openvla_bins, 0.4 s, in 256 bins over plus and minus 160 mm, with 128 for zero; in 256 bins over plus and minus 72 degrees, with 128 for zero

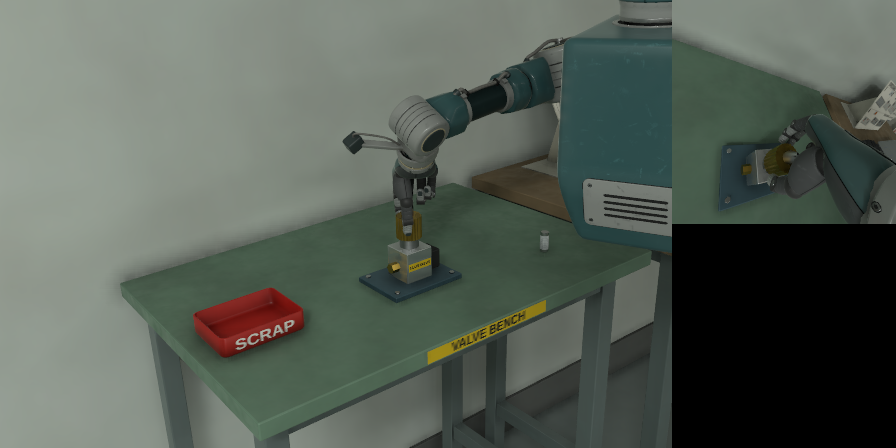R 122 -6 1311, 5 93 37, 1 -37 93, 50, tips 15 15 124, 23 80 125, 6 80 125, -10 40 66, -22 39 59. Base. Camera 604, -6 -93 -37

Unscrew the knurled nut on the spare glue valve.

129 127 129 132 177 147 99 128 136 128 128 122 128 128 121 128 128 128 129 129 128 128 128 128 128
